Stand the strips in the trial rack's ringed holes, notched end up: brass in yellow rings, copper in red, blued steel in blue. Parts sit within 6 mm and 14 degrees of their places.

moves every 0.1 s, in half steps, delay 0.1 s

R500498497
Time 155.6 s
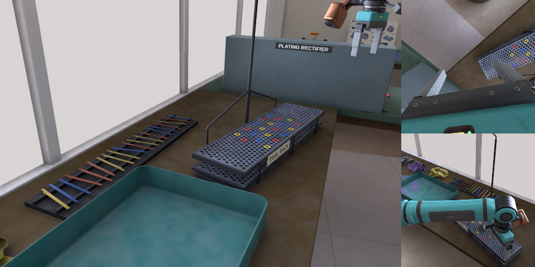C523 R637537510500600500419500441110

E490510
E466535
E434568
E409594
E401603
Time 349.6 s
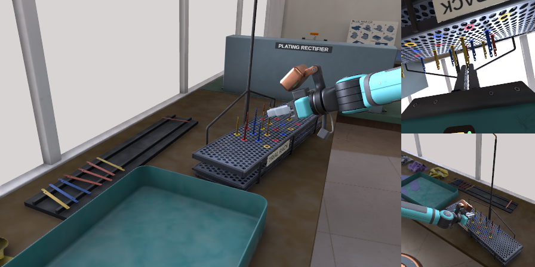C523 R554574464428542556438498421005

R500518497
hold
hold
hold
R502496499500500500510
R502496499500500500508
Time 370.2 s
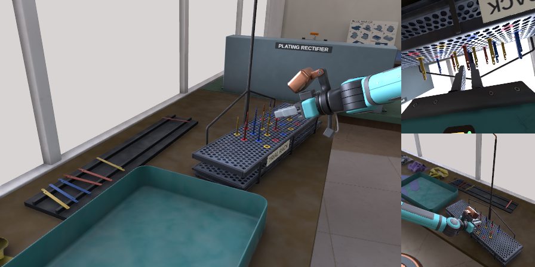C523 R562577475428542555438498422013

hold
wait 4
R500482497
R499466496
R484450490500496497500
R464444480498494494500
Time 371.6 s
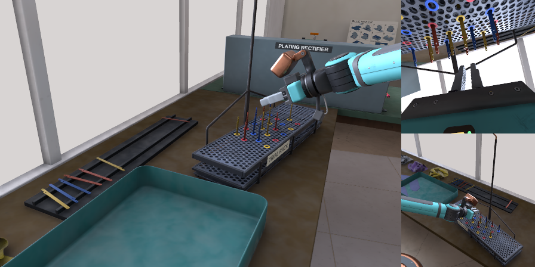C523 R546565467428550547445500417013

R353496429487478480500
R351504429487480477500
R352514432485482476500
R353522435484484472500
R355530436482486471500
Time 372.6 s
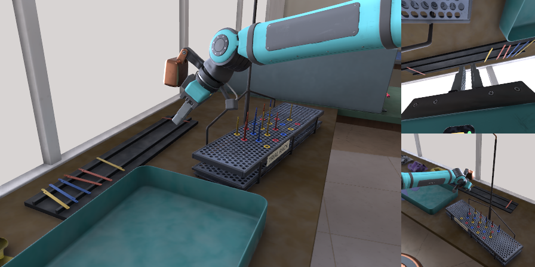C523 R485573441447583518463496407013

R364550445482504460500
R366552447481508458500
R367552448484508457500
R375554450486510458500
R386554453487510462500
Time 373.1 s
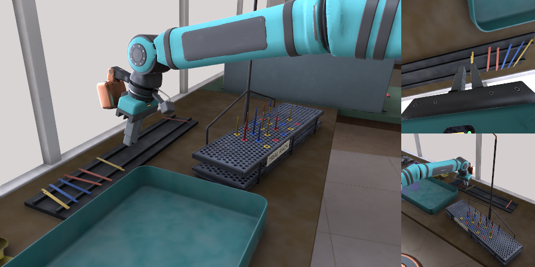C523 R456584429475597507458496409013

R408550462489508468500
R432544472492506475500
R459532483496504484500
R478522489498504492500
R493510495498502496500
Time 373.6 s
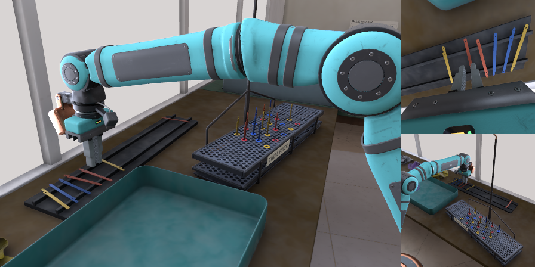C523 R437595422498600501453500412013

hold
hold
hold
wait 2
R504498503
hold
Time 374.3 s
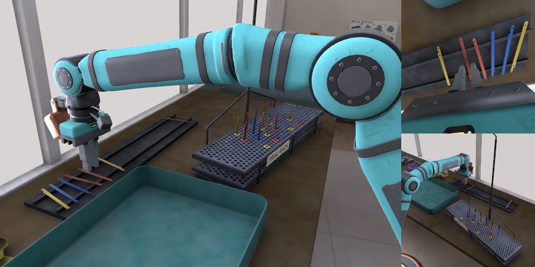C523 R435596421500600500452500412013

R504496503
hold
hold
R503510501
R503524501
R503532501
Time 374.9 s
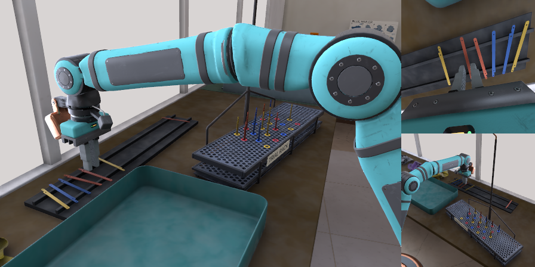C523 R436597422500600500452500412013

R502528499
R502516499
hold
hold
hold
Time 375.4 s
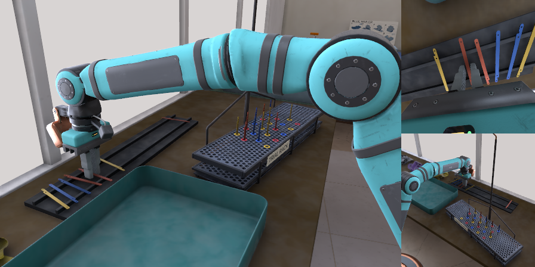C523 R436602422500600500452500412013

R503498501500500500497
R503498501500500500496
hold
R502496499500500500497
hold
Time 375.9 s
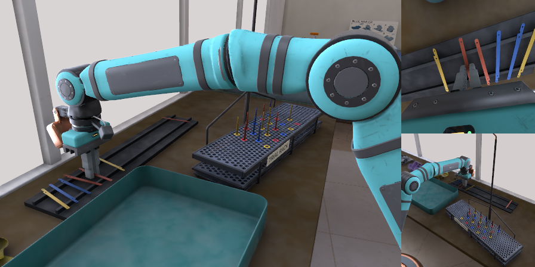C523 R436602422500600500452500412007

hold
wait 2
R504488503500504500500
R505478504500512500500
R509476509501536502500
R513480514501562502500
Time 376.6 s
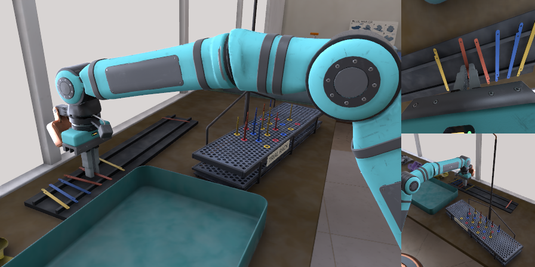C523 R436601422500600500450500414007

R516488521500592500500
R518492526500612500500
R521496528500622500500
R523496527500626500500
R523496527500628500500
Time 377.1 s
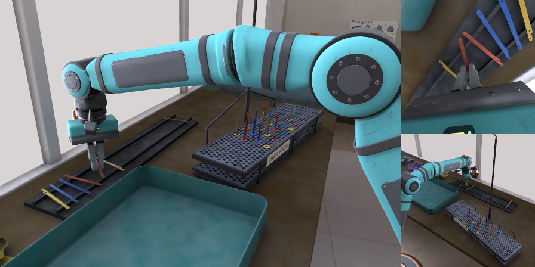C523 R438599426500600500408500461007

R522496530500630500500
R521496529500630500500
R521496529500628500500
R521496529500628500500
R522498529500628500500
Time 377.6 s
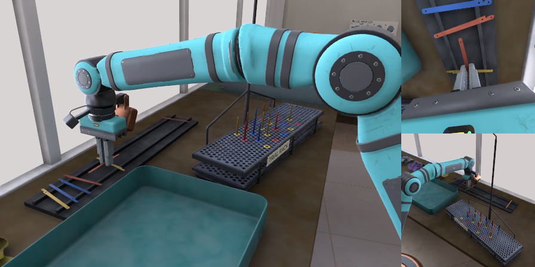C523 R443599432500600500414500551007

R524498530501628499500
R524498528501628498500
R520496526500620500500
R518498524500610500500
R516502520500590500500
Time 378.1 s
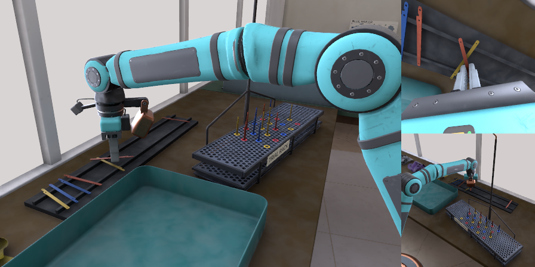C523 R447599438500600500489500599007

R513510515500568500500
R508514509500540500500
R505514505
R503508501500506500500
hold
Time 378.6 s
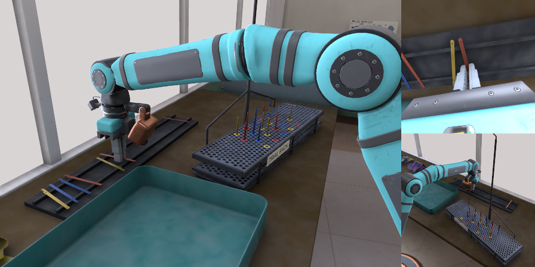C523 R449601441500600500535500594007

hold
hold
R502498499500500500507
hold
hold
hold
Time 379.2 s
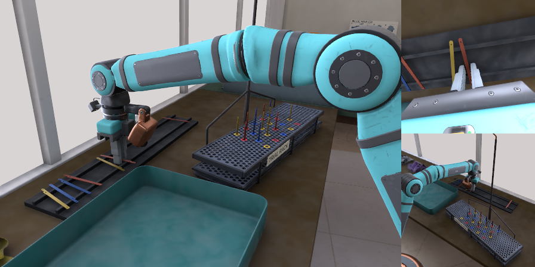C523 R449602441501600500536500593014

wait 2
R503482501
R504470500500500504500
R511460496502502512500
R521460492508502521500
R534468487514500535500
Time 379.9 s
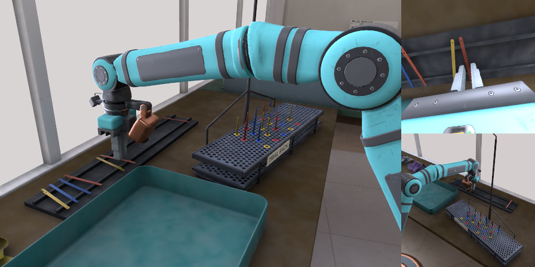C523 R449598441497600501536500593014

R543480483519500548500
R545490483519500550500
R541494484517500545500
R528498489512500532500
R519498493508500521500
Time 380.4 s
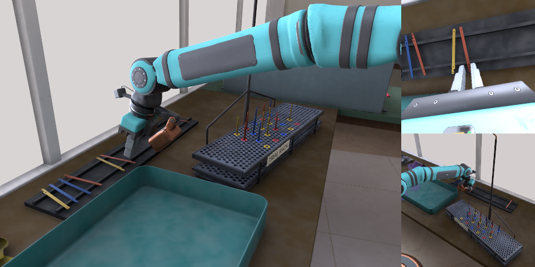C523 R457595438467593513536500593014

R509496496504500511500
R506496498
hold
hold
hold
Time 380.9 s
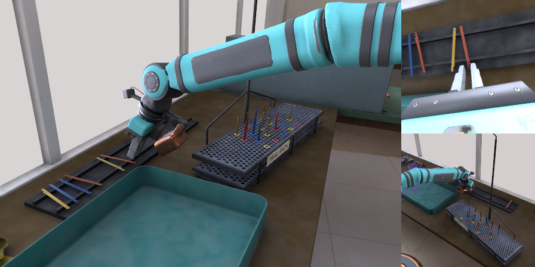C523 R458595437460591515536500593014

R500512500
R500524500
R500532500
R502528499
R502516499
hold
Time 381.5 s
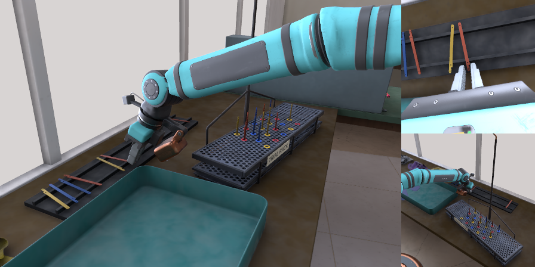C523 R458600437461591515536500593014

R502500499
hold
hold
R502498499500500500497
hold
R502496499500500500497
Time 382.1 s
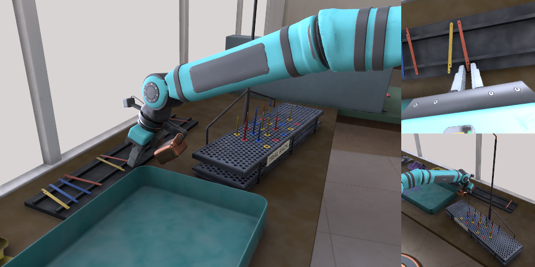C523 R458601437461591515536500593011

hold
R503496501500500500497
hold
hold
hold
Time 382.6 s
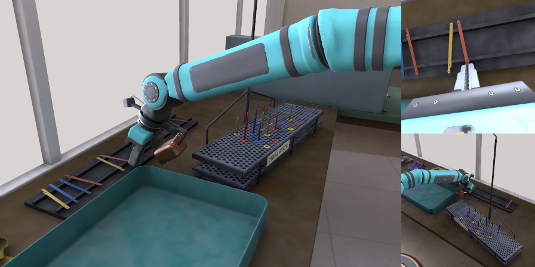C523 R458601437461591515536500593005

hold
R502498499501500502508
hold
hold
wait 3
R502482499
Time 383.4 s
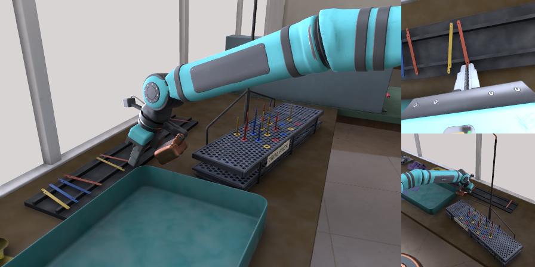C523 R458601437460590515536500593005

R504464500502498499500
R519442505507490497500
R539426513516478496500
R568414524528460494500
R595406534537444492500
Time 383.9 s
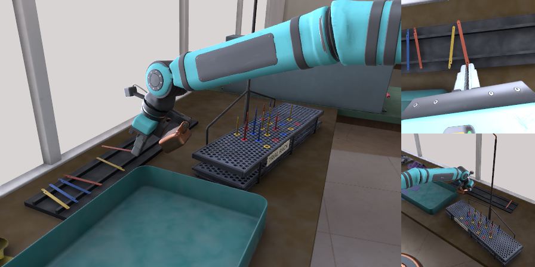C523 R462592439460590517528494596005

R619406544547432490500
R630410547553426489500
R635418552557426489500
R637424554559428489500
R641428555561430490500
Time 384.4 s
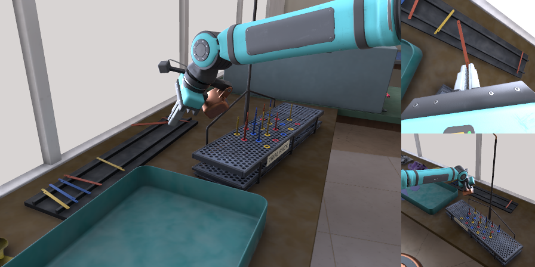C523 R487574448455585527479460589005

R641432557561432491500
R639436556561436490500
R635440555560440490500
R633444553560446490500
R631444552560448489500
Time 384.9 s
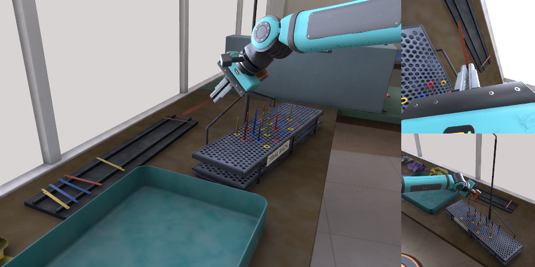C523 R515560460444574538441433546005

R632446549563450487500
R629448550563452484500
R630452549564454482500
R628454549564454479500
R630456547567454478500
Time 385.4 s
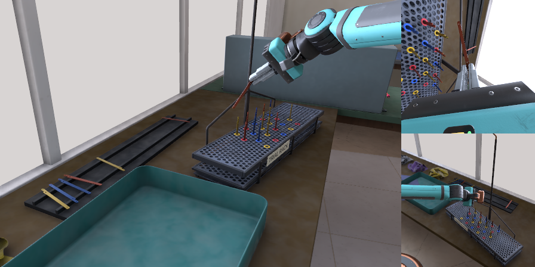C523 R543550471436561546428432490005

R629462547570456476500
R630466547573456473500
R625474545574458470500
R620482543574460467500
R602498535566466468500
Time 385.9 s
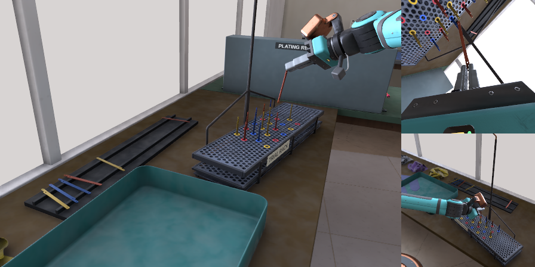C523 R570543481430548553429464439005

R583512528556472473500
R553534518539480480500
R530556511
R513572503509496495500
R503578498
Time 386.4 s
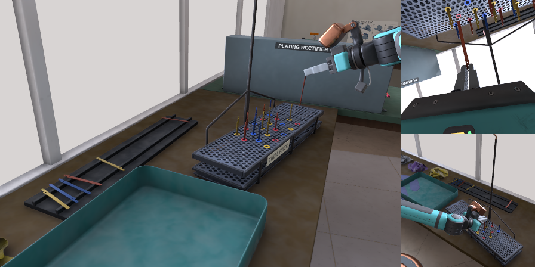C523 R583549487428542555438497422005

R499566496502500499500
R500546497
R500524497
hold
hold
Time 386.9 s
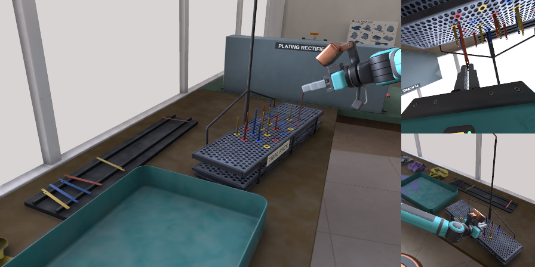C523 R584560487428542556438498422005

hold
hold
hold
R499498496
R498498494
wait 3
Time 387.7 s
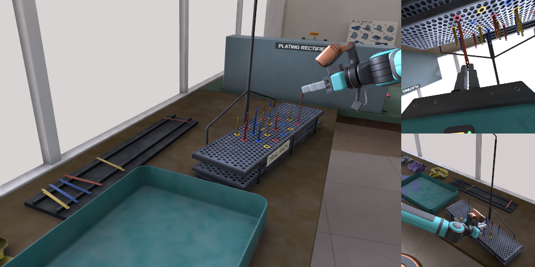C523 R583561486428542556438498422005

R498502497500500497500
R496510498
R496518498499500496500
R499526498500500497500
R500540497
R500552497
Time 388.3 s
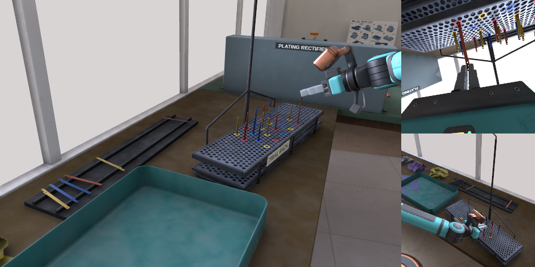C523 R583565486429544555438499421005

R500556497
R500552497
R500538497
R500528497
R500516497
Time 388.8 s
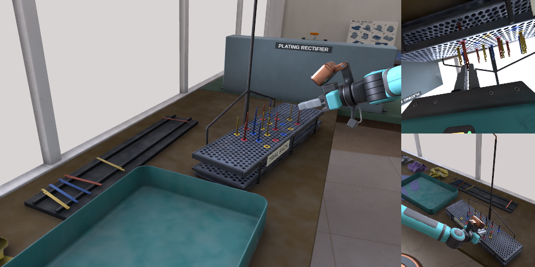C523 R583575486429543556438499422005

hold
hold
hold
R500498497500500500510
R500496497500500500508
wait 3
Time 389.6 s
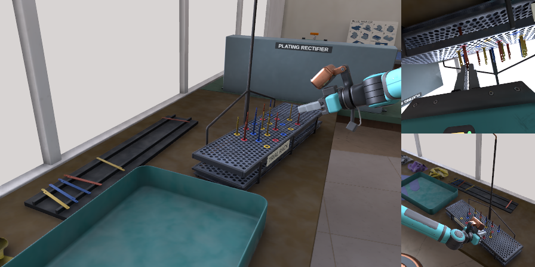C523 R583577486429544556438499422005

hold
hold
hold
hold
R500480497
R498462497498500501500
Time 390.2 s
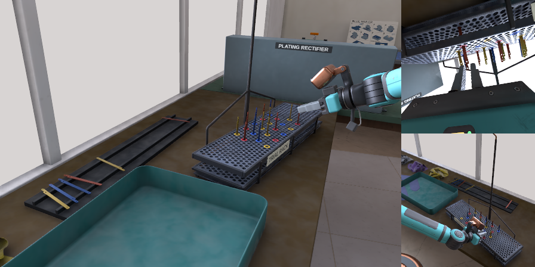C523 R583577486429544556438499422013

R481442492494506505500
R458432485483514511500
R420430474469526519500
R391432466458536528500
R374444463453540532500
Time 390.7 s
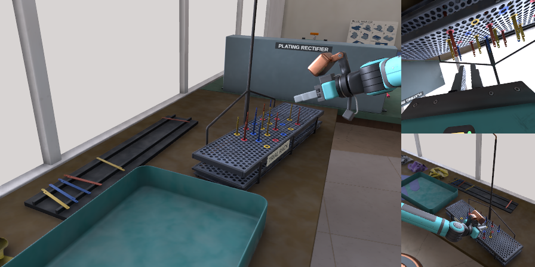C523 R577567485431545556433489426013

R369454462454542533500
R372464465457540532500
R375472467459538532500
R380478469462536530500
R385484474464534528500
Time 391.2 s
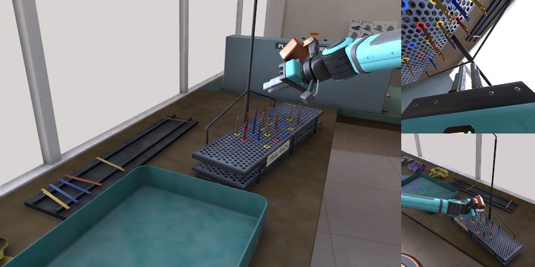C523 R550558478437550560422453458013

R388490480466532526500
R392496485467532526500
R396502491468532524500
R407510497469530520500
R413518505468530514500
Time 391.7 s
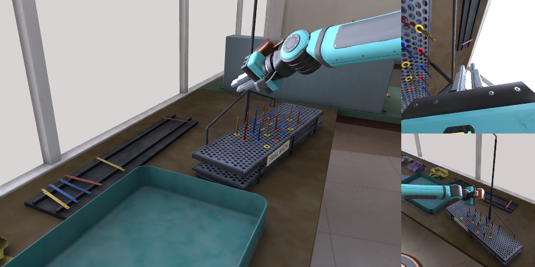C523 R527557474443554562427433491013

R416522509467530513500
R419530520462536510500
R420536532459542510500
R423544544452550508500
R423552561446558506500
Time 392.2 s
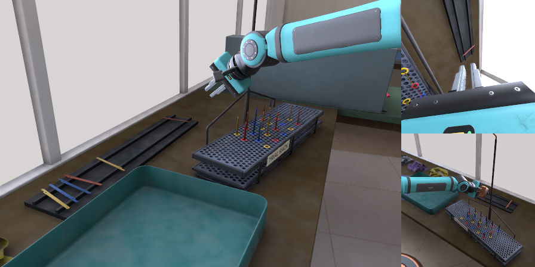C523 R509562477452565559435428526013

R426560577437568503500
R434564591433574502500
R442566599434578502500
R451562600436578499500
R457560597440576496500
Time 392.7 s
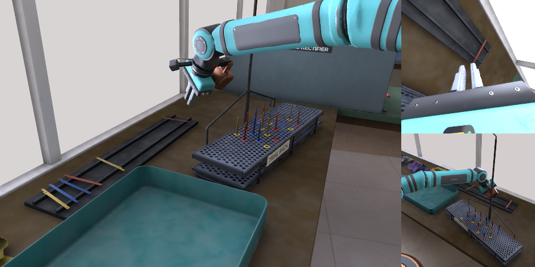C523 R493575493476587543463451579013

R461558592445574495500
R463558587450572495500
R468556578456568493500
R474554565464560491500
R480548551473548491500
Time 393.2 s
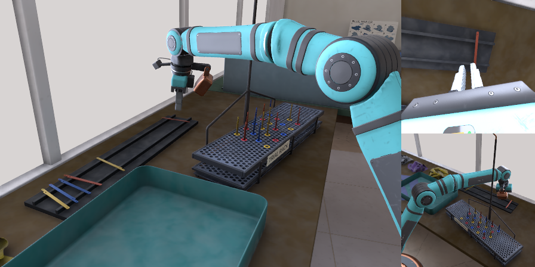C523 R484588513494599513513488598013

R486536532482532494500
R494524516491518496500
R498512505
hold
hold
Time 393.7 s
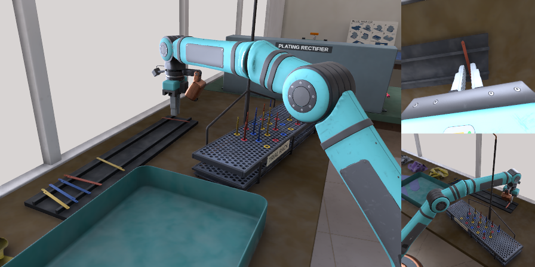C523 R482596520500600500535500594013

hold
hold
R501512497
R503524497
R503532497
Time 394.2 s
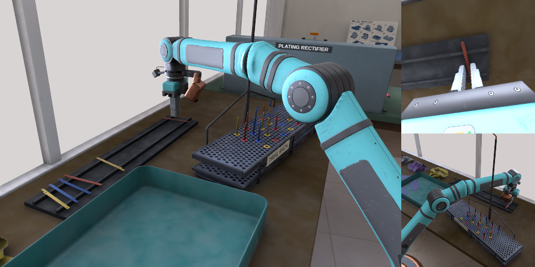C523 R482597520500600500535500594013

R503528497
R501518497
hold
hold
hold
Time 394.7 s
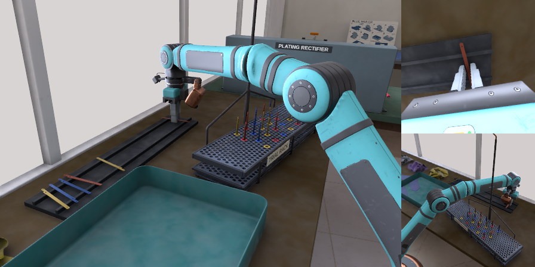C523 R482602520500600500535500594013

hold
R502496499500500500497
hold
R502496499501500502497
R499498498
hold
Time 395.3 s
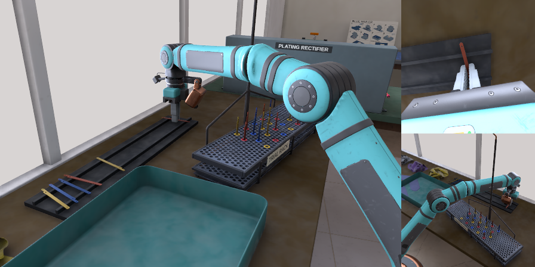C523 R482602521500600500535500594007

hold
hold
R501498497500500500496
hold
hold
R501486497500502500508
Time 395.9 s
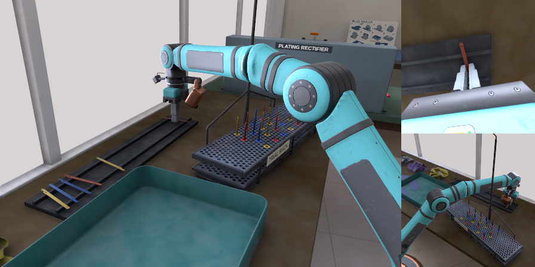C523 R482602520500600500535500594006

R501476497500508500500
R504474494500528500500
R505482491500548500500
R506496489500554500508
R506506490500548500500
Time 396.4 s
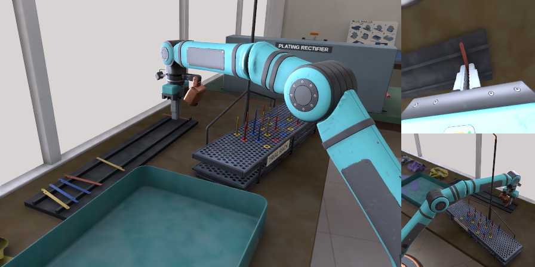C523 R482599520500600500551500586007

R505512492500530500500
R502514496
R500510497500506500500
hold
hold
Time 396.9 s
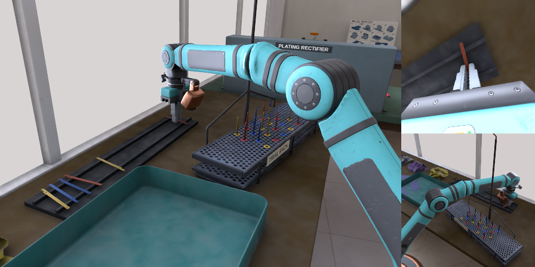C523 R483602519500600500566500576007

hold
R502496499500500500510
R502496499500500500506
hold
hold
R500498497
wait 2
R502484499
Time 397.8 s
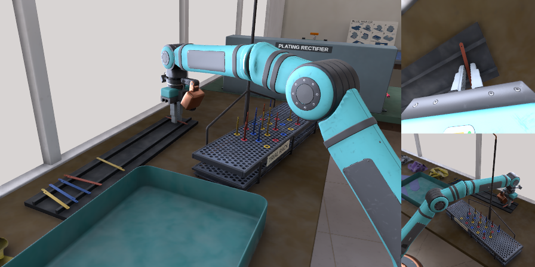C523 R483602519500600500566500575013

R503470497501500502500
R506460495508500509500
R511460488516500518500
R518468481526500530500
R524478476535500541500
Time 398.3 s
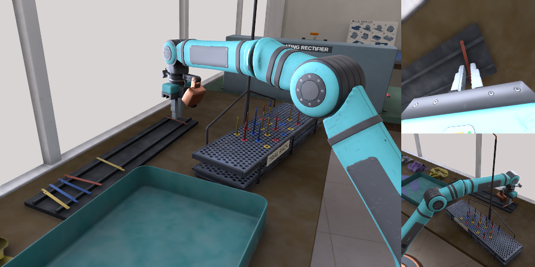C523 R484597518496600503566500575013

R529486472542500548500
R532490470545500551500
R530494471541500547500
R526496475537500540500
R520498483526500527500
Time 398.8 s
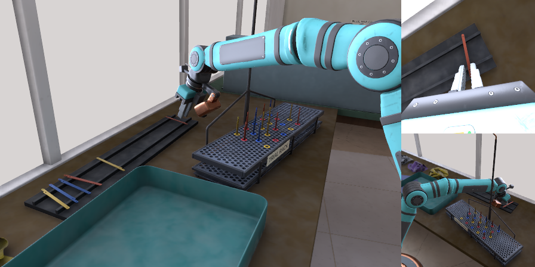C523 R489595513465589530565501576013

R514496488517502517500
R508496493508502509500
hold
R502498499501500502500
hold
